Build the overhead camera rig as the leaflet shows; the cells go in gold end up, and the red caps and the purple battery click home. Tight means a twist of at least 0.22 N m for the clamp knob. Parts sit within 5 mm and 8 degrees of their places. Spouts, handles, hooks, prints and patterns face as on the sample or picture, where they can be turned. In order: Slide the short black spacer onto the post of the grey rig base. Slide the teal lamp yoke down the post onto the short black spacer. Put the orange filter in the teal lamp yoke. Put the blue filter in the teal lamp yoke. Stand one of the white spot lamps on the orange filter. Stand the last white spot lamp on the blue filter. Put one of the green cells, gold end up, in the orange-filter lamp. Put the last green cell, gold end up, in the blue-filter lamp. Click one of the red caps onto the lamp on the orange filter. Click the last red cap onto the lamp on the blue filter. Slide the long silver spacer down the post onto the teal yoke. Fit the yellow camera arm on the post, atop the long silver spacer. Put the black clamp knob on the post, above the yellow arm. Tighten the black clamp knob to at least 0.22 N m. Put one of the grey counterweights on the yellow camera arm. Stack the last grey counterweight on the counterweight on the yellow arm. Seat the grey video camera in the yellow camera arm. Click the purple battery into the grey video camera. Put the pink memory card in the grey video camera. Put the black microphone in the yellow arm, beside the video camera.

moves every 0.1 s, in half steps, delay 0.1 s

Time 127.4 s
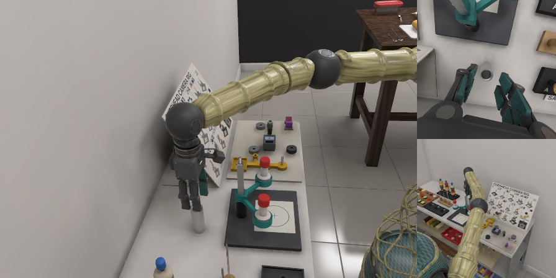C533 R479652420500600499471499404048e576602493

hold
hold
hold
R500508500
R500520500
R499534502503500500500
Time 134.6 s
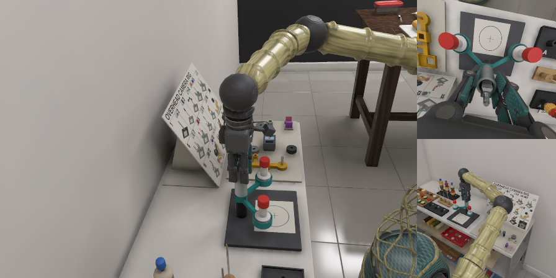C533 R510641429499600499471499404045e575587531

hold
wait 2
R501484498
R501466498
R500444500
R502428501
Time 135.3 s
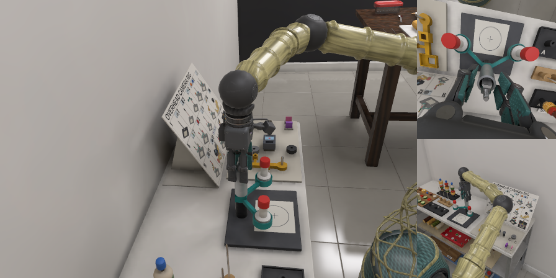C533 R511636429499600500471499404045e576584530

R506416509
R510416520500498500500
R517442543500496500500
R527484563501496498500
R534524578501496498500
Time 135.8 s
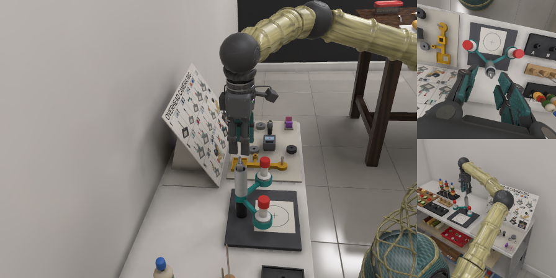C533 R514618435498600499473499404045e579576538

R537548583501494498500
R539560585500494497500
R539562587498496499500
R539562587500496500500
R540562586501494498500
